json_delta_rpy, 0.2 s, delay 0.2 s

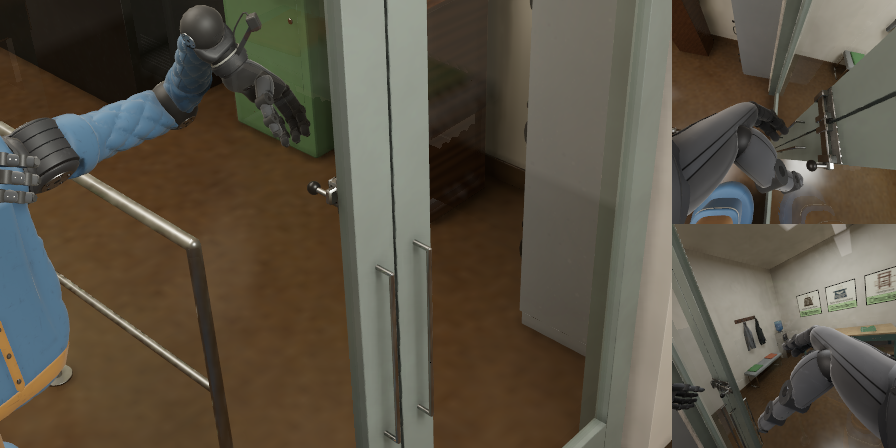R 287 70 1638, 6 86 -51, 94 13 33, 96, tips 17 -13 122, 29 106 123, 6 107 125, -18 107 121. L 284 574 1473, 73 -21 -65, 22 -82 52, 62, tips 17 -7 123, 27 -86 124, 6 -86 125, -16 -86 121. Camera 1538 -482 2415, -60 55 -57, 70 71 -6

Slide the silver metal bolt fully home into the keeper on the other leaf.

{"done": true}
